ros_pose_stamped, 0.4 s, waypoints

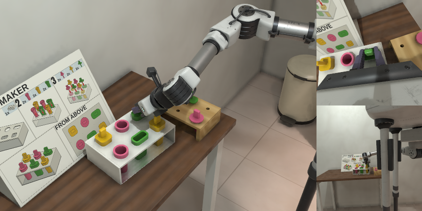R 450 649 117, 66 28 -69, 39 -92 0, 28. Base. Camera -527 980 998, 71 -29 -65, -38 -92 -1
pose: {position: {x: 0.4497, y: 0.6486, z: 0.1171}, orientation: {x: -0.901, y: -0.185, z: -0.384, w: 0.076}}
gripper: {position: 0.0277}
base: {forward: 0.0000, left: 0.0000, turn_left: 0.000}

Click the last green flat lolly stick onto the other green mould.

pose: {position: {x: 0.4483, y: 0.6481, z: 0.1232}, orientation: {x: -0.901, y: -0.185, z: -0.384, w: 0.076}}
gripper: {position: 0.0358}
base: {forward: 0.0000, left: 0.0001, turn_left: 0.000}
